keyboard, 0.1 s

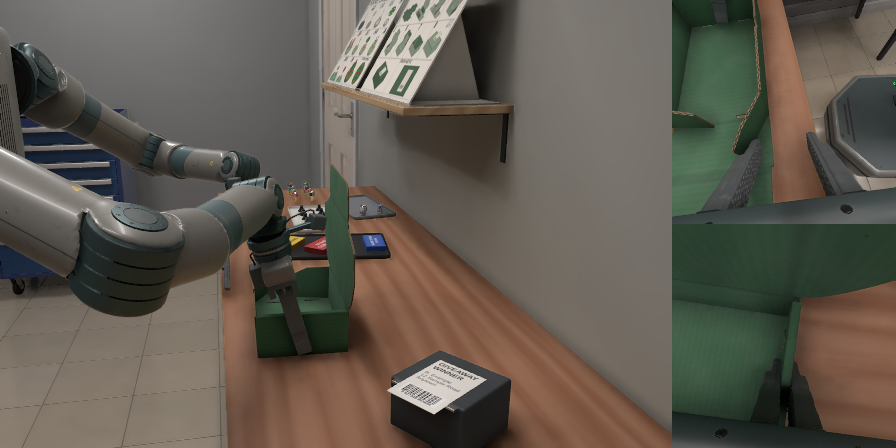R -59 477 955, 26 97 4, 15 0 -99, 9. L -194 473 1226, 8 84 -53, -99 0 -15, 61. Base. Camera 1298, 0 27 96, 100 1 0

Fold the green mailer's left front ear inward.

R> x9 L> d9 r3 s12 k1
